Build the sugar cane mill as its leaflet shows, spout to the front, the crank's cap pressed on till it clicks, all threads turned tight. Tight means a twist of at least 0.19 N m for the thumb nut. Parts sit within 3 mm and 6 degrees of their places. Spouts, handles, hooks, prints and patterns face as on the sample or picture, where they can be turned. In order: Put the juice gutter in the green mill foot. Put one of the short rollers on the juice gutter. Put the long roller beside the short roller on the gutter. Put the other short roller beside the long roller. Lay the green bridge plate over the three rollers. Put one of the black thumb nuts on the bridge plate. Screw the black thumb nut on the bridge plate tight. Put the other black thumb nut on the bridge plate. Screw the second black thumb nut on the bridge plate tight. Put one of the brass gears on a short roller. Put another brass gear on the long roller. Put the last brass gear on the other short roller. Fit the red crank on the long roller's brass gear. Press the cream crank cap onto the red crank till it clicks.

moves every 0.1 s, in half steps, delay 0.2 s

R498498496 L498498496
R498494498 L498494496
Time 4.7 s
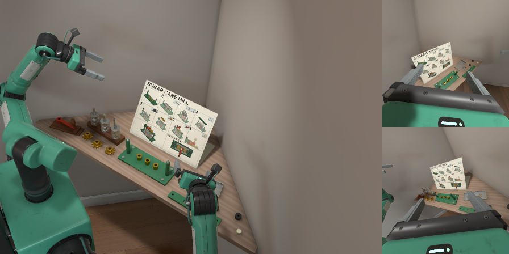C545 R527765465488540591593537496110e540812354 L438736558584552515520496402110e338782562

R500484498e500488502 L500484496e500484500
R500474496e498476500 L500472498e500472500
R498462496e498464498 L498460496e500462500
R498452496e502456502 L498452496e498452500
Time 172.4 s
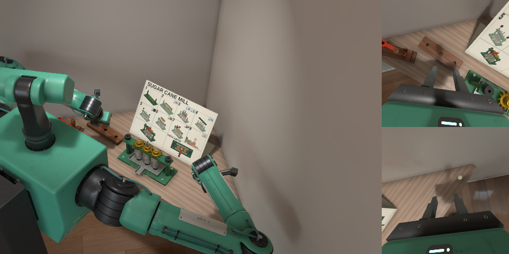C545 R560818473541591507520499402041e567751382 L427825573507589546599501483042e335753565

L418516540504466500500e455494482
L418514538504464500500e461490484
L418516536502464500500e465490484
L418518538502466502500
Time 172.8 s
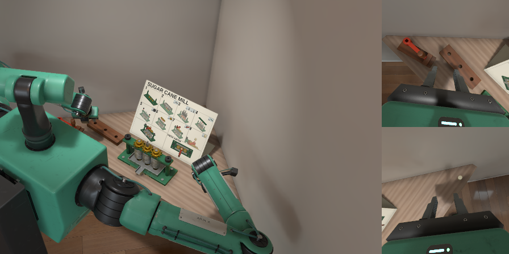C545 R560818473541591508520499402041e567751382 L409829582495587549600501509042e323752560

L418516538504466502500
L418518538504466502500
L420522536504466502500
L422526534504466502500
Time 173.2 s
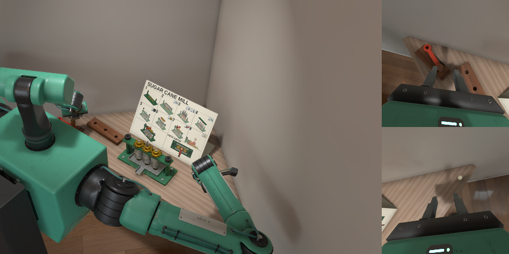C545 R560818473541591507520499402041e567751382 L391833591481586547593501536042e315751556

L428530533502468500500
L439534527502474500500
L459532516502484502500
L480526507502492502500e510502506
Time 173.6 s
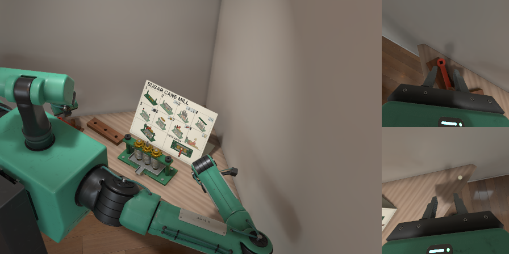C545 R560818473541591507520499402041e567751382 L374839599469585542581501558042e310751553

L492514502e510500506
hold
hold
hold
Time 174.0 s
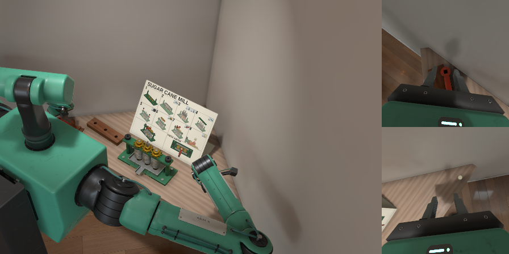C545 R560818473541591507520499402041e567751382 L368845602464584541576501565042e311752553

hold
hold
L502498498
hold
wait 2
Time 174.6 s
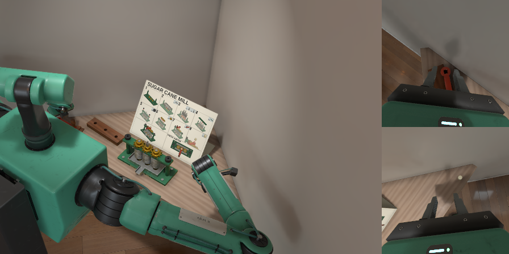C545 R560818473541591507520499402041e567751382 L368845601464584541576501565042e311752553

L500508500
L500520504
L500530506498500498500
L498532504
L498526500
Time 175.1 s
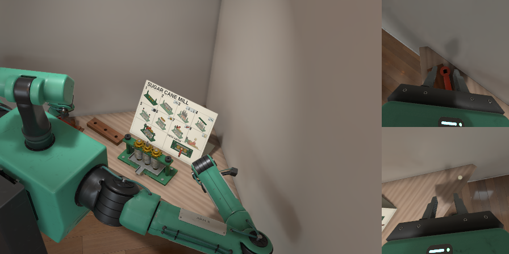C545 R560818473541591507520499402041e567751382 L369847602464584541576501565042e312754553

L500518498
L500508498
L498502498
hold
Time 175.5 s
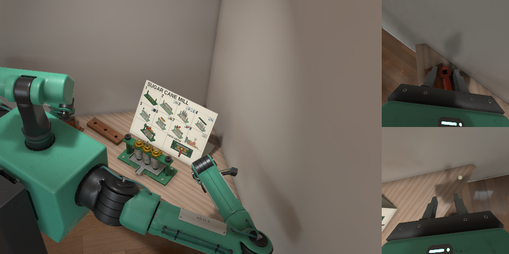C545 R560818473541591507520499402041e567751382 L369854603465585540576501565042e314756554

L498498498500500500460
L500498498500500500460
L500498498502500500467
hold
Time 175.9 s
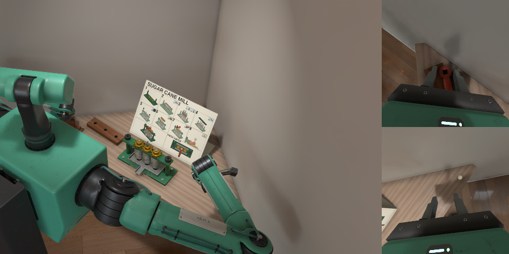C545 R560818473541591507520499402041e567751382 L368854603465585540576501565033e314756554

L498498500500500500500
hold
hold
L500498498
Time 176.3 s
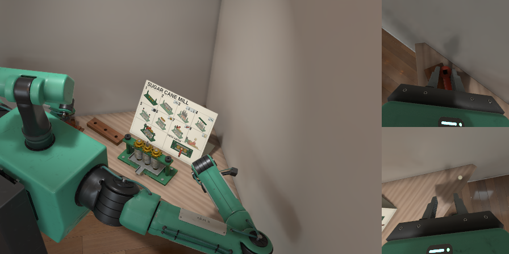C545 R560818473541591507520499402041e567751382 L369854603465585540576501565028e314756554

hold
L502488496
L508470494500502500500
L525454485500510500500
L551446470500522500500
L574446461500530500500
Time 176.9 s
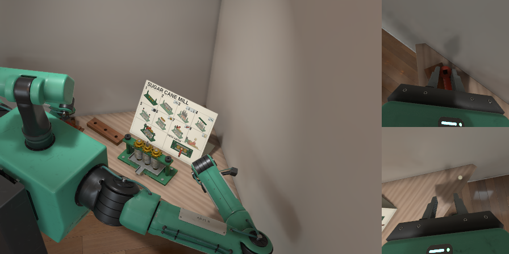C545 R560818473541591507520499402041e567751382 L369851602465585540577501564028e313756554

L584452458500532500500e523492517
L586458456500534500500e529494519
L584462456500536500500e531500518
L584466454500534498500e535504518
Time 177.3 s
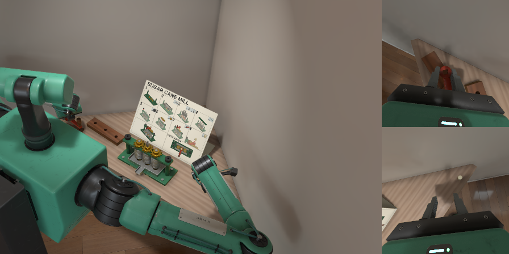C545 R560818473541591507520499402041e567751382 L384840595474585547588501547028e315753555

L586466454500534498500e541504520
L586466454500536500500e545506520
L586468454498536500500e549504520
L586468454498534500500e553500523
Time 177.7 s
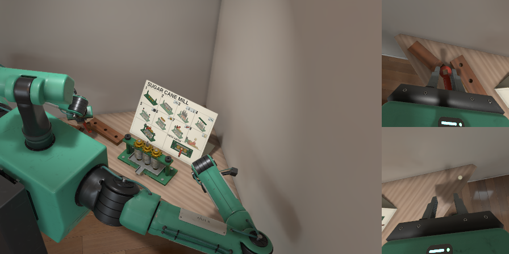C545 R560818473541591507520499402041e567751382 L403833585488585552598501522028e322754559

L586468454500534498500e555500521
L584468454500534498500e557500519
L584468452500534500500e559500519
L584468452500536500500e563496517
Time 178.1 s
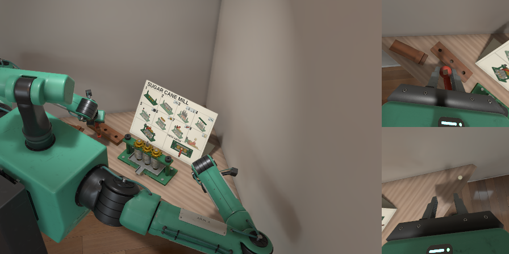C545 R560818473541591507520499402041e567751382 L423826575502585553600501495028e334754564

L586468452500536498500e563494515
L584470452498534498500e565494513
L584468452498534500500e568494511
L584468452500536500500e570490509
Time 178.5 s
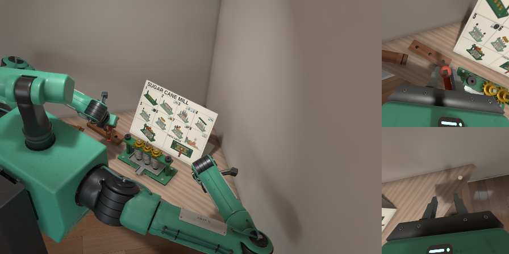C545 R560818473541591507520499402041e567751382 L442819565516585551595501468028e347753568

L584470450500536498500e570486507
L582474450500534498500e570488503
L582476452500534500500
L578484454498534500500
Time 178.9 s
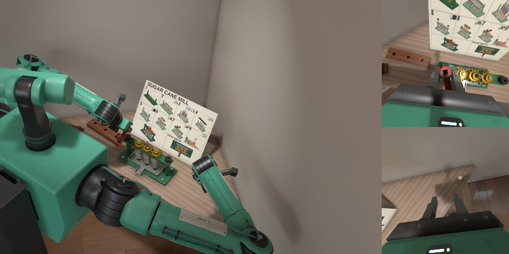C545 R560818473541591507520499402041e567751382 L462813554529585544583501444028e363751570

L570494457498530500500
L552504468500522498500
L527516481500512498500e526506495
L506518492
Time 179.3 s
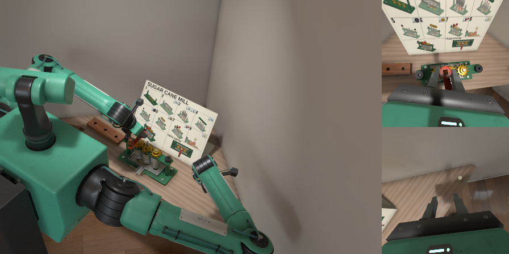C545 R561818472541591507520499402041e567751382 L480810544538585535567501425028e378750570

L500508498500502500500
hold
hold
hold
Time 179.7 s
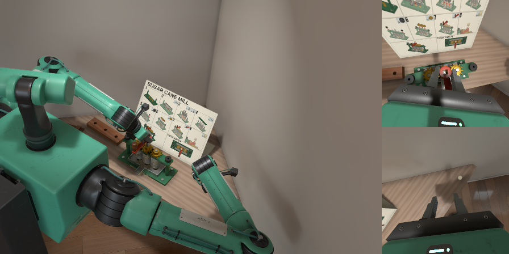C545 R560818473541591507520499402041e567751382 L484813542541585533562501422028e381751569

hold
L494498500
hold
L494498500
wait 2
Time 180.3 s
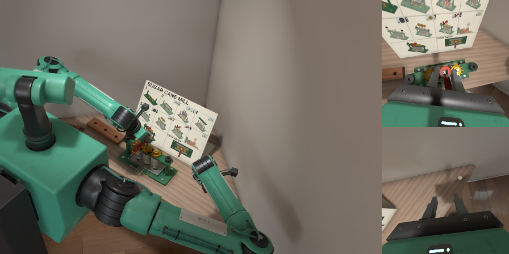C545 R561818472541591507520499402041e567751382 L484813542541585533562501421028e381751569

hold
L498500500
L498504500498500498500
L496508500
L496508500
L496508500
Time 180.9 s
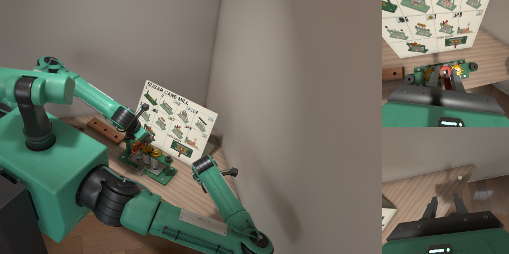C545 R561818472541591508520499402041e567751382 L484814542541585533562500421028e380752569

L498508498
L498508498
L496508498
L496508500
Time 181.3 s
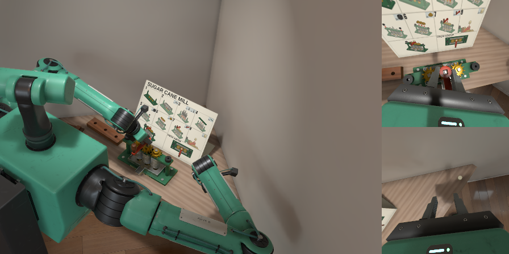C545 R560818473541591508520499402041e567751382 L483816542542585533562500421028e380753569

L496508500
L496508500
L498508500
L498508500
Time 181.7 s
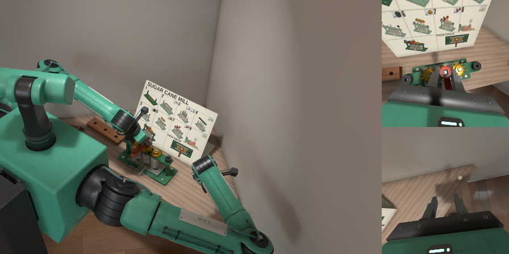C545 R560818473541591508520499402041e567751382 L483819542542585533562500421028e380755568

L498508498
L496508498
L496508500
L498506500
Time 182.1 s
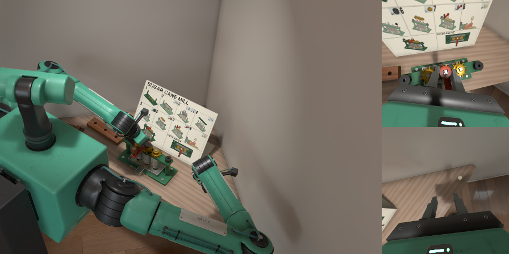C545 R560818473541591508520499402041e567751382 L483821542542585533562500421028e380756568

hold
hold
L496500498500500500515
hold
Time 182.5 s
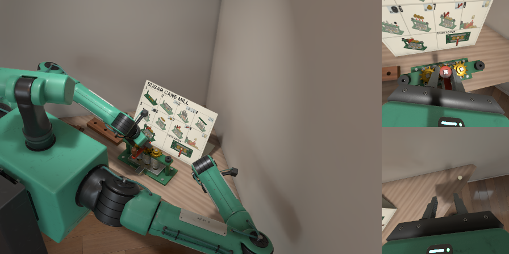C545 R560818472541591508520499402041e567751382 L483822542542585533562500421028e380757568

L498498498
hold
hold
hold
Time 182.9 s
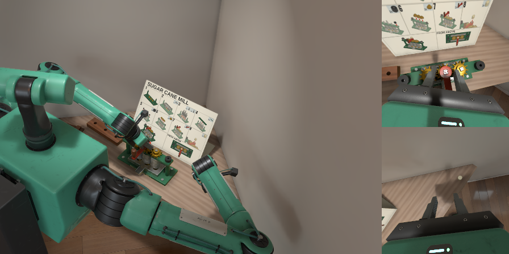C545 R560818473541591508520499402041e567751382 L483822542542585533562500421043e380757568

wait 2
L496478500
L494458500e500468508
L486446505e490464510
L469442513e469466511
L443450525e437464513
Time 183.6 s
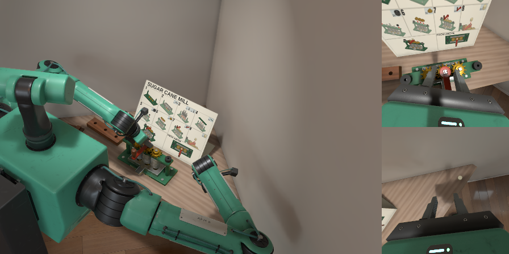C545 R560818473541591507520499402041e567751382 L483818542542585533562500421043e380754568

L420462534
R502492494 L410474538
R513490489 L408480540
R531512479 L408484538e390476491
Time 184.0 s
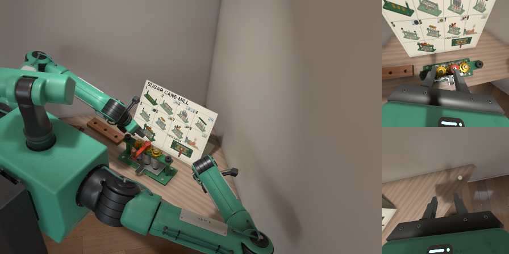C545 R561818473540591508520499402041e567751382 L472807547542585533562500421043e367747571

R545540470 L408486538e393474483
R550558464 L410490540e393480475
R550566466 L408492540e393482467
R550572466 L406496540e396486459
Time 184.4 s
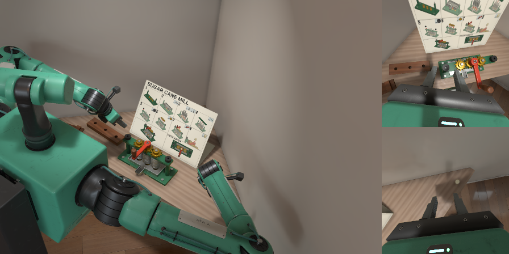C545 R567822468540591507520499402041e566749377 L452804556542585533562500421043e342742569

R548572468 L410502540e402486455
R537566474 L418508534
R529560479 L431514529
R517546487500500498500 L455522520
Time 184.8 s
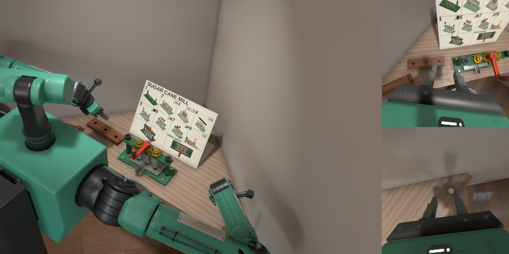C545 R578838461540591507520499402041e564749373 L432803565542585533562500421043e318738560

R506530494 L478522509
R500514498 L490514504
hold
hold
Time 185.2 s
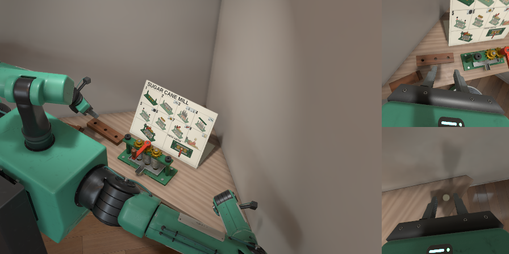C545 R583848458541591507520499402041e564752373 L421807570542585533562500421043e308738553

hold
R500498500
hold
L500498498
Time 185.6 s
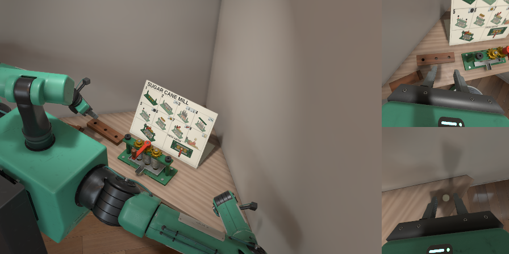C545 R583849458541591507520499402041e564752373 L421808570542585533562500421043e307739553

L502498498
hold
hold
hold
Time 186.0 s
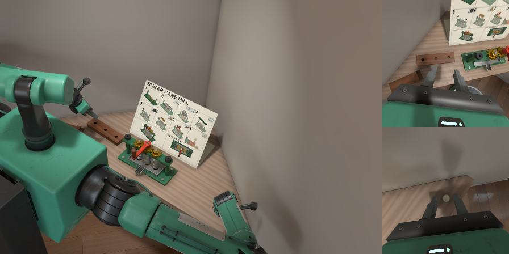C545 R583849458541591507520499402041e564752374 L421808570542585533562500421043e308739553

R498514498
R498530498
R498532498
R498526500
R498514500
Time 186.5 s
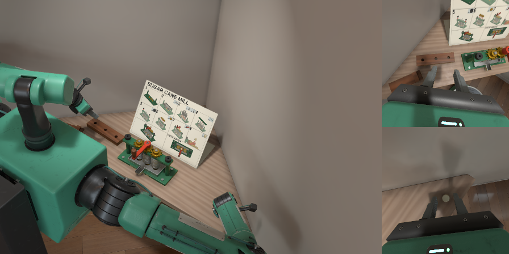C545 R583852458541591507520499402041e564754374 L421808570542585533562500421043e308739553

hold
hold
R498498498500500500460
hold
